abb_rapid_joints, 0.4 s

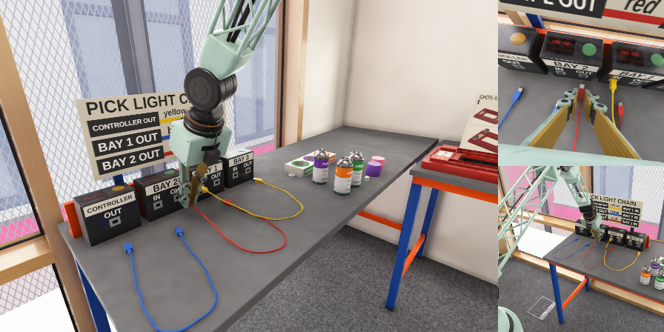R joints -9 63 80 -17 13 24, 1079 139 68, 42 0 -91, 0 -100 0, 15. Torso joints 246. Camera 485 485 410, 66 -66 -35, -71 -71 -2
MoveAbsJ [-8.8,63.4,79.8,-16.6,13.1,23.9], vmax, fine, tool0;
g_MoveTo 14.7;
Set_torso [246.4];

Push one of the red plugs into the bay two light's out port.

MoveAbsJ [-8.7,63.6,79.4,-16.4,13.2,23.7], vmax, fine, tool0;
g_MoveTo 0.0;
